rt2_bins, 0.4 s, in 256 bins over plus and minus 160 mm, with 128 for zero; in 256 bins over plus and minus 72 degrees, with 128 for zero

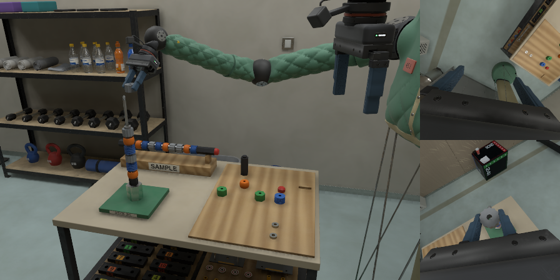R 1055 -206 1230, 45 55 -71, 77 -64 0, 37. L 573 444 1344, 0 0 -100, 0 -100 0, 110. Base. Camera 861 1014 1503, -6 -93 -37, -100 7 -2

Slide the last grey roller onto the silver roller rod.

0 143 148 126 128 128 128 194 128 128 128 128 128 128 0 128 128 128
